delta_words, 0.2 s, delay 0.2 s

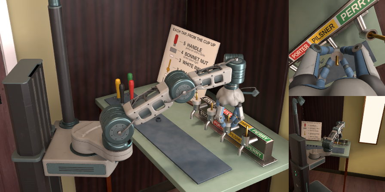R 327 880 1443, 0 100 1, -78 0 -63, 34, tips 0 -26 157, 27 0 157, 0 27 157, -26 0 157. Base. Camera 1011, -1 46 89, 100 2 0

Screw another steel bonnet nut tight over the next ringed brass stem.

R near 1 cw 31 close 15t500507497i487500494m500486494r512500495 B500500500
